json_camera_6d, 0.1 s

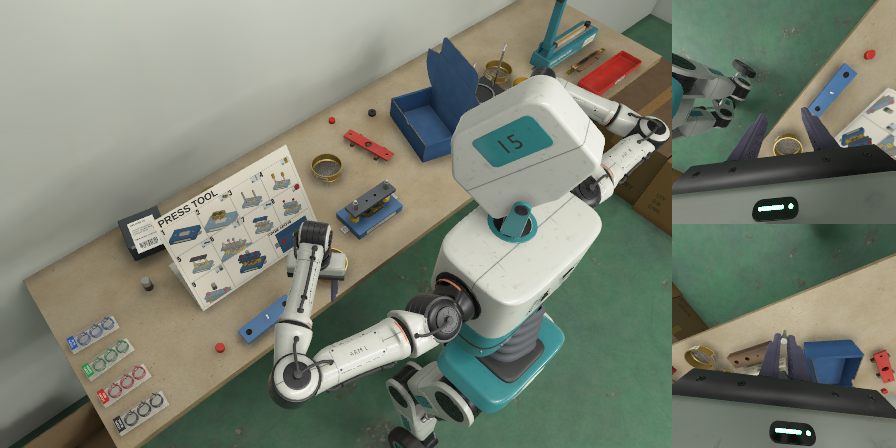R 535 -279 1675, -4 38 92, -99 13 -9, 13. L -44 175 1335, 0 58 82, -100 -6 4, 64. Base. Camera 2172, 0 -58 -82
{"right": {"position": [0.535, -0.279, 1.675], "rotation": [0.158, 0.914, -0.374, -0.987, 0.132, -0.093], "gripper": 0.013}, "left": {"position": [-0.044, 0.175, 1.335], "rotation": [-0.075, 0.814, -0.576, -0.997, -0.060, 0.044], "gripper": 0.064}, "base": [0.000, 0.000, 0.000]}

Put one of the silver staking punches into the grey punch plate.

{"right": {"position": [0.520, -0.240, 1.642], "rotation": [0.160, 0.909, -0.386, -0.986, 0.132, -0.097], "gripper": 0.000}, "left": {"position": [-0.044, 0.175, 1.335], "rotation": [-0.075, 0.814, -0.575, -0.997, -0.060, 0.044], "gripper": 0.064}, "base": [0.000, 0.000, 0.000]}
